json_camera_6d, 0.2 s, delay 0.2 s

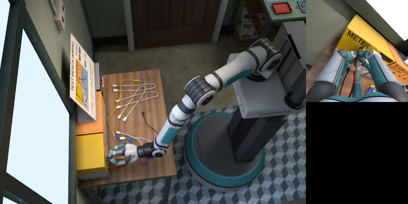R -214 280 1517, -96 21 19, 0 -68 73, 6, tips 0 -11 146, 11 -3 146, 7 8 146, -6 9 146, -10 -3 146. Base. Camera 2360, 0 -50 -87
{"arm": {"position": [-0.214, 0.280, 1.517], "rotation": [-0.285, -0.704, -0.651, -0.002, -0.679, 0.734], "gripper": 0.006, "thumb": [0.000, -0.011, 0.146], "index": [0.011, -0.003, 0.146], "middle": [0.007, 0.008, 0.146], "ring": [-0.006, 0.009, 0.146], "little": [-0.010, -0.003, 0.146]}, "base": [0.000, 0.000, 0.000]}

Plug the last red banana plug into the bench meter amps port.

{"arm": {"position": [-0.226, 0.281, 1.516], "rotation": [-0.284, -0.705, -0.650, -0.001, -0.678, 0.735], "gripper": 0.000, "thumb": [0.000, 0.001, 0.139], "index": [-0.005, 0.002, 0.136], "middle": [-0.004, -0.006, 0.134], "ring": [0.004, -0.005, 0.135], "little": [0.008, 0.002, 0.134]}, "base": [0.000, 0.000, 0.000]}
